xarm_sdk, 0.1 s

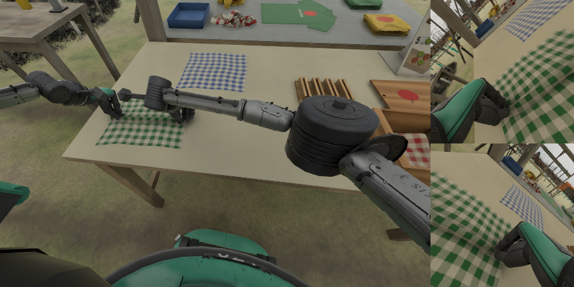R 499 229 16, 0 1 -100, 100 7 0, 0, tips 16 37 125, 22 51 126, 4 52 126, -12 47 122, -28 49 109. L 478 462 17, 0 0 -100, -100 -7 0, 0, tips 16 -36 125, 21 -49 125, 4 -50 125, -13 -47 122, -28 -49 109. Base. Head 11 49. Camera 132 15 452, 54 13 -83, 20 -98 -3
right.set_servo_cartesian([499.2, 228.8, 15.8, 179.8, -0.5, 94.0])
right.set_gripper_position(0)
right.move_thumb(15.6, 36.6, 125.4)
right.move_index(21.7, 50.5, 125.7)
right.move_middle(3.9, 52.2, 125.9)
right.move_ring(-12.0, 46.7, 121.9)
right.move_little(-28.1, 48.5, 109.4)
left.set_servo_cartesian([478.3, 461.6, 17.2, 179.7, -0.3, -86.1])
left.set_gripper_position(0)
left.move_thumb(15.6, -35.8, 124.8)
left.move_index(21.2, -49.1, 125.3)
left.move_middle(3.7, -49.7, 124.9)
left.move_ring(-12.7, -46.7, 121.9)
left.move_little(-27.9, -49.4, 109.5)
base.move(0.0, 0.0, 0.0)
head.move(11.5, 48.6)

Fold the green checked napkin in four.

right.set_servo_cartesian([500.6, 228.3, 15.4, 179.9, -0.4, 93.9])
right.move_thumb(17.4, 58.4, 117.4)
right.move_index(19.7, 38.2, 120.6)
right.move_middle(4.6, 45.9, 122.9)
right.move_ring(-12.0, 46.6, 121.9)
right.move_little(-28.0, 48.5, 109.4)
left.set_servo_cartesian([478.1, 462.4, 16.5, 179.6, -0.3, -86.0])
left.move_thumb(17.0, -56.2, 117.3)
left.move_index(19.8, -37.8, 120.4)
left.move_middle(4.1, -47.0, 123.5)
left.move_ring(-12.7, -46.6, 121.9)
left.move_little(-27.7, -50.3, 109.4)
base.move(0.0, -0.1, 0.0)
